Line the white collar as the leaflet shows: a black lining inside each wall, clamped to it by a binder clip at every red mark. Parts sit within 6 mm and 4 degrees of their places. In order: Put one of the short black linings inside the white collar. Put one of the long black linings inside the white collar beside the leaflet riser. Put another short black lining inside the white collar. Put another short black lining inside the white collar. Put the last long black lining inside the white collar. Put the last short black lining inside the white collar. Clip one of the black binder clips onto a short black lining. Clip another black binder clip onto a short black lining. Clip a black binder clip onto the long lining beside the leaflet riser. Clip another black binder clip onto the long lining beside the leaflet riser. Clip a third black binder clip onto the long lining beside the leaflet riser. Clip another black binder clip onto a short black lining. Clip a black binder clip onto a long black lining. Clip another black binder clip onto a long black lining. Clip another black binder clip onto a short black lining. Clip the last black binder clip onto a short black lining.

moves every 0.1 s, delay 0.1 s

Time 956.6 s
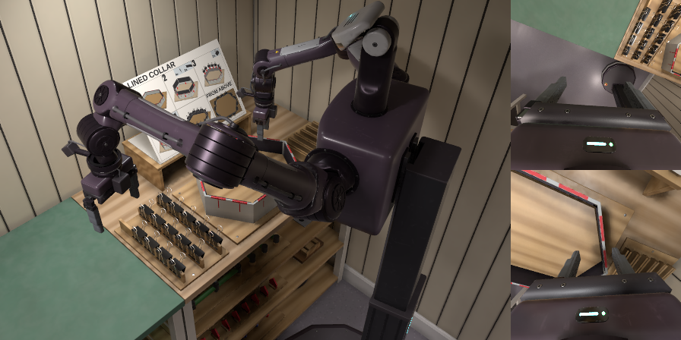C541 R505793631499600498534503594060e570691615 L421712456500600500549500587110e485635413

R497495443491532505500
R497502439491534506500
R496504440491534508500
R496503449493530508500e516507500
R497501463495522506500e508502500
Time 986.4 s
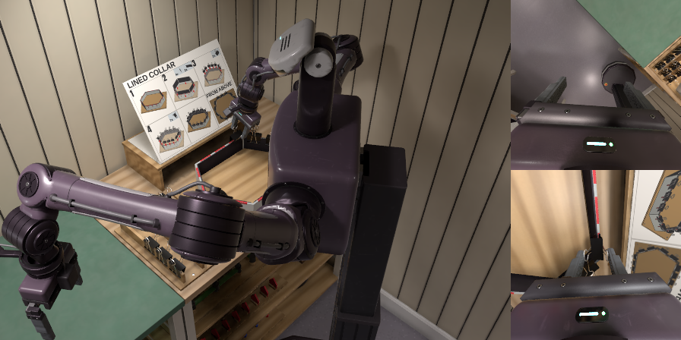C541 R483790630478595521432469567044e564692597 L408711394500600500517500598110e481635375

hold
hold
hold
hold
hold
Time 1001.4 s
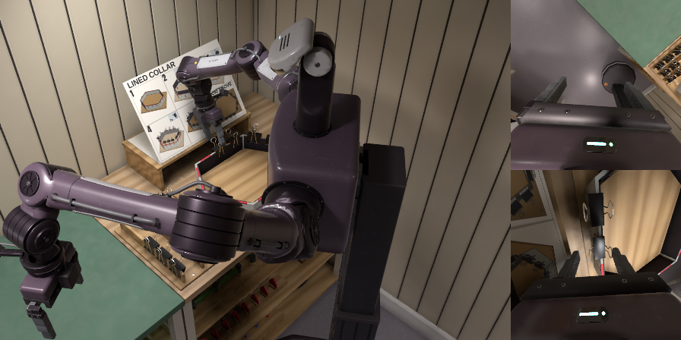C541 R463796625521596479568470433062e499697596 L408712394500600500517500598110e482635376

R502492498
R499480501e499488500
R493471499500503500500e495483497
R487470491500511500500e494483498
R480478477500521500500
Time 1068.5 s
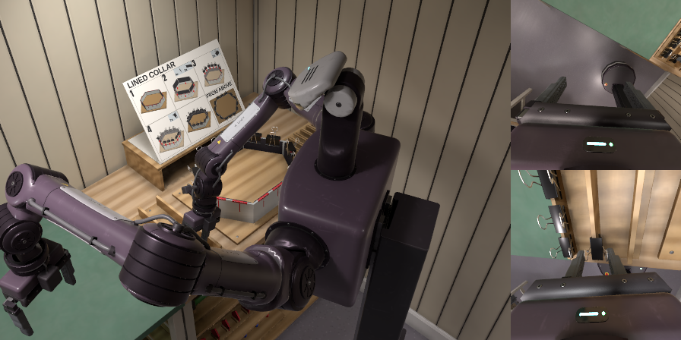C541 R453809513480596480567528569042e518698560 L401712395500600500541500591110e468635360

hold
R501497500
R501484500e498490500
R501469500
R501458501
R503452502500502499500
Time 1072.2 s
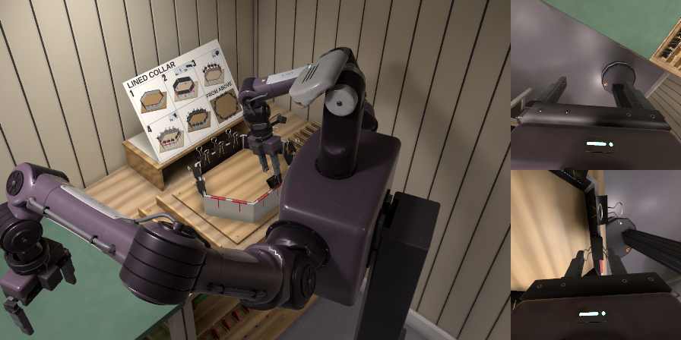C541 R512791577522595478568469434044e557688571 L401712395500600500541500591110e468635360

R507498494504500504500
R509497492507500507500
R511498490509500510500
R511498489509500510500
R508498492505500506500
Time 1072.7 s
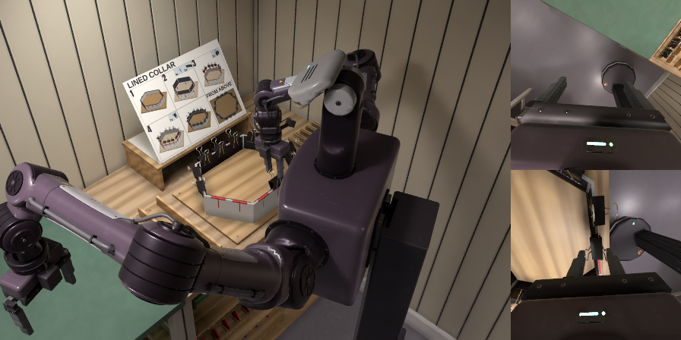C541 R515790574509599492571488431038e572689569 L401711396500600500541500591110e468635359

hold
hold
R502501497
hold
hold
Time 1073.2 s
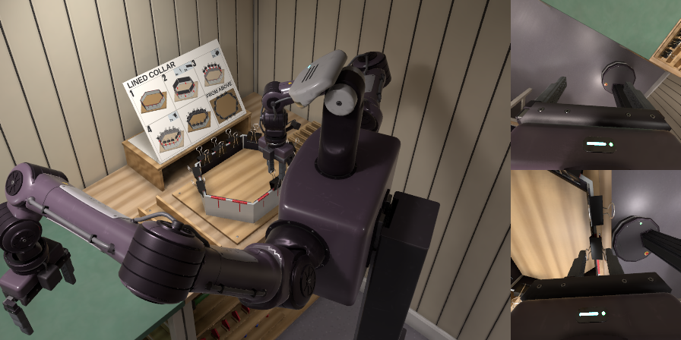C541 R515790573505600495572493430037e579690567 L400712396500600500541500591110e468635360

R504499497
hold
R505501496501500501500
R508505493507500507500
R510510490512500513500e540509482
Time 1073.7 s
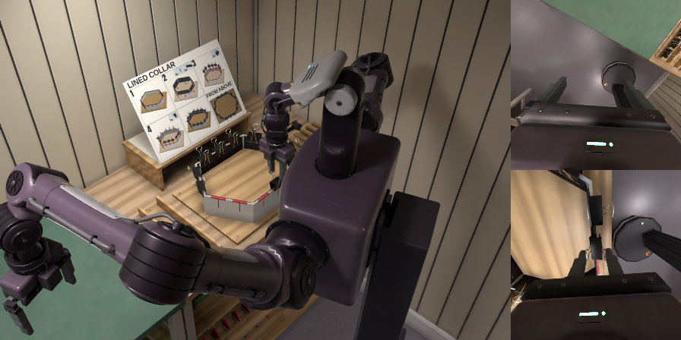C541 R516791573501600498572498430036e580690567 L401712396500600500541500591110e468635360

R510514491515500516500e541508478
R508513493513500514500e532501482
R508507493507500508500e518496489
R508503492502500502523e507497495
Re500499500
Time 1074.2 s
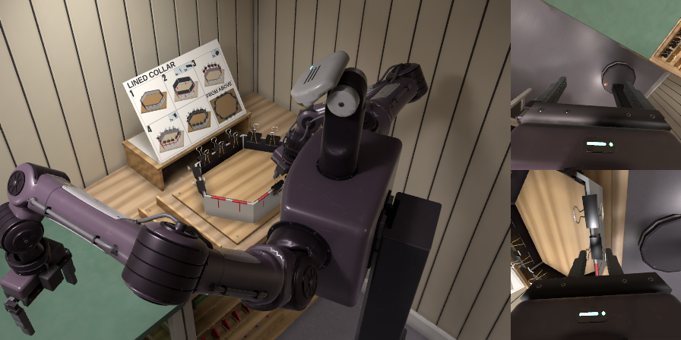C541 R519795570477595522568531434034e600692556 L401711395500600500541500591110e468635360

hold
hold
hold
hold
R501501499
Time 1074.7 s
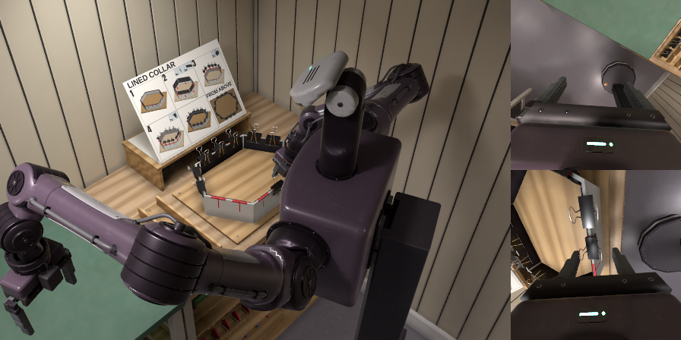C541 R520796569478595521568531433061e601691555 L401711395500600500541500591110e468635360

R500500500
R501494500
R504481497
R502471492500498500500
R492470486500493500500
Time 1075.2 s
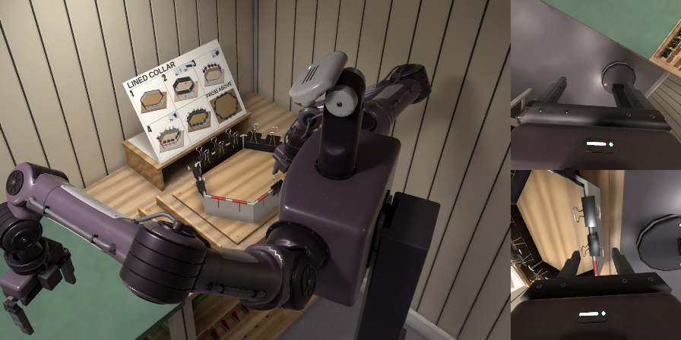C541 R520790568479596520569529433060e603691554 L401712396500600500541500591110e468635360

R476477482500487500500
R457490478500480499500
R445501476500476499500
R441506475500474500500
R443506475500474500500
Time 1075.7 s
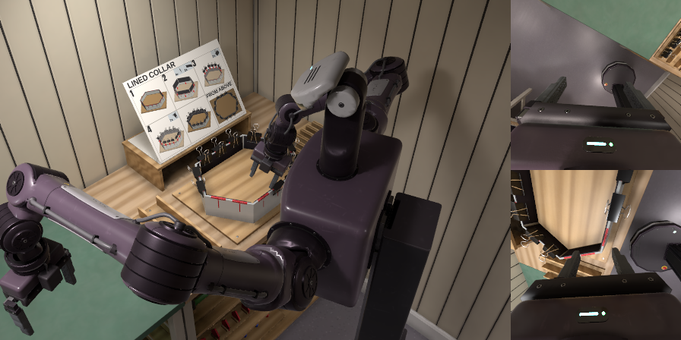C541 R503783559474596513585529456060e589691563 L401712395500600500541500591110e468635360

R445504474500475500500e433494518
R445504473500475500500
R444504475500474500500
R444505474500474500500
R443505475500474501500
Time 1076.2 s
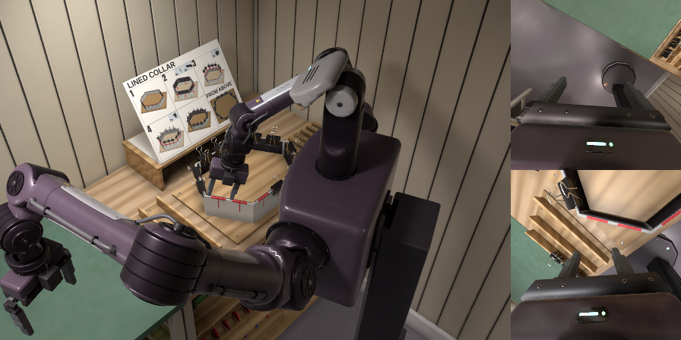C541 R467787544472596498596528507060e553689571 L401711395500600500541500591110e468635360

R444505475500474500500
R445505475500475500500e437501479
R445505475500475501500e439501473
R446504476500475501500
R453504478500478500500
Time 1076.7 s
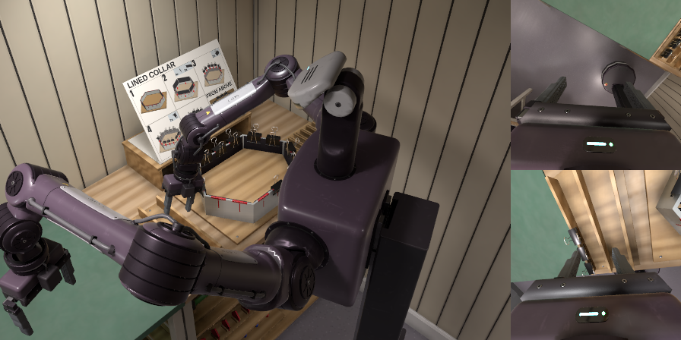C541 R435791531477596485581528552060e519689561 L401712395500600500541500591110e468635360

R465503484500483500500
R479501491500490501500
R492500497500496501500
hold
R503499501
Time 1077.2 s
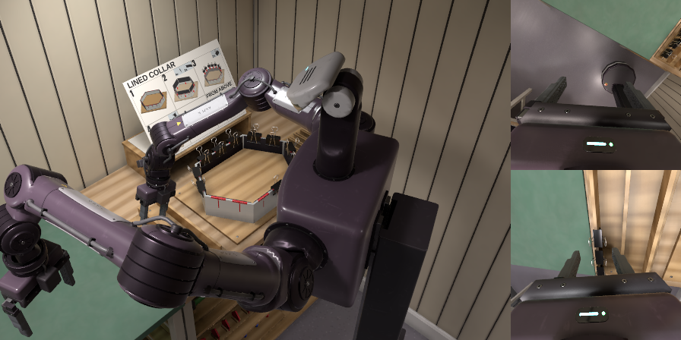C541 R421792525481596480567528569060e502691548 L400712395500600500541500591110e469635359

hold
R500503499
R498513498
R497523496
R497527495
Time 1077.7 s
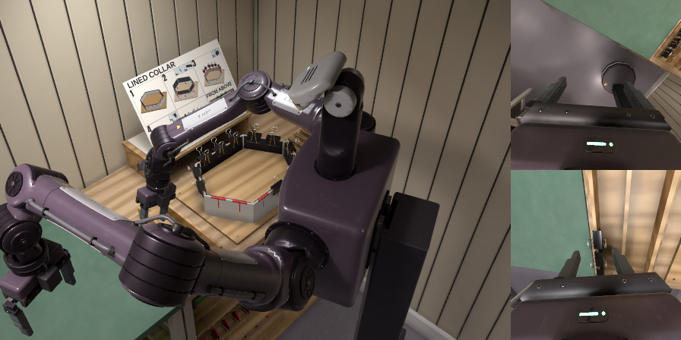C541 R420796524481596480567528569060e501693547 L401712395500600500541500591110e468635360

R497526495
R497522496
R499516497501500501463
R501507499
R501501500500500500500
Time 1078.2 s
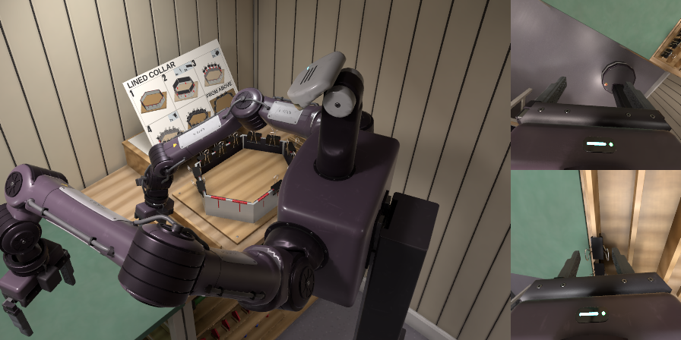C541 R418809521481596481567527569060e497702541 L401712395500600500541500591110e469635359

hold
hold
R502499500
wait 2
R502493500
R502479500
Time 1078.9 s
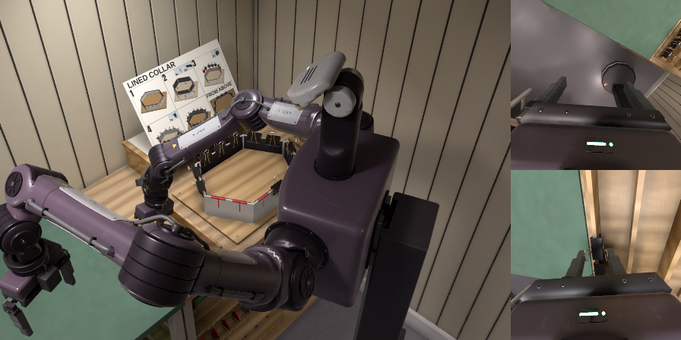C541 R418809522481596481567527569042e497702540 L401712395500600500541500591110e468635360

R502464501
R502452501
R509450505501504499500e508470513
R524459514503512496500e515471518
R539472523504520493500
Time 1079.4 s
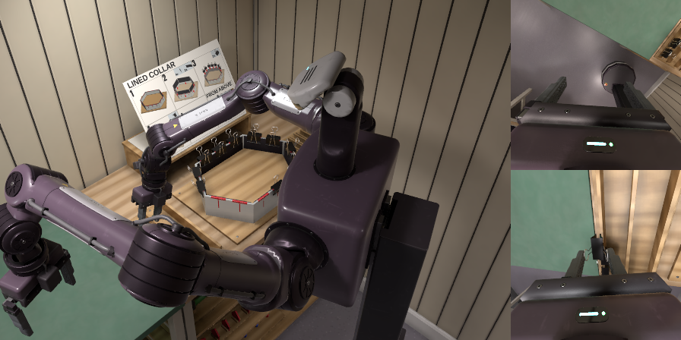C541 R419789522480596482569527567043e501690547 L401712395500600500541500591110e469635359

R549487529505527491500
R556497533505531490500
R559501533504531489500
R559502532503531488500
R559503532502532487500e524500513
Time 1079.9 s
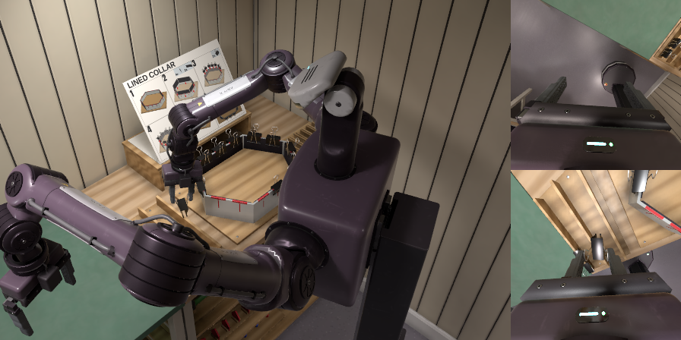C541 R445782537491600497596509526043e517684560 L401712395500600500541500591110e468635359

R559502531500532487500
R560501530499532487500e527498511
R560502529497532488500e528496509
R558502528495532488500
R555502526495530489500
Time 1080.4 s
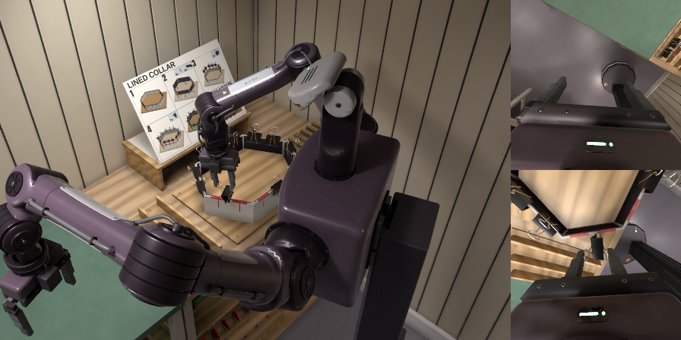C541 R477783554513599495593486466043e535683568 L401712395500600500541500591110e468636360

R547504522495525491500
R535508516496519494500
R519514508498510497500
R507516503499504499500
R502509500
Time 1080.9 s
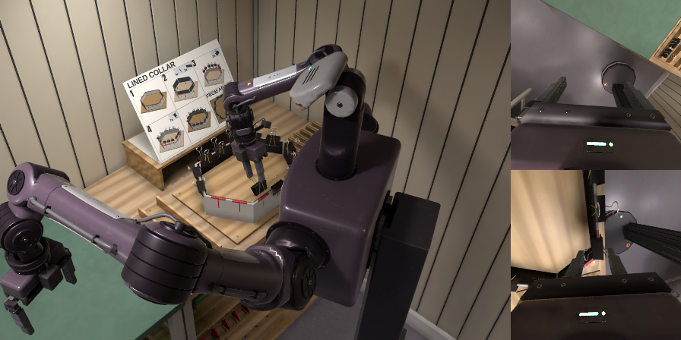C541 R499787564521595479569470434043e549687570 L401711396500600500541500591110e468636360

hold
hold
hold
hold
R501502499e493496499 Le496496501
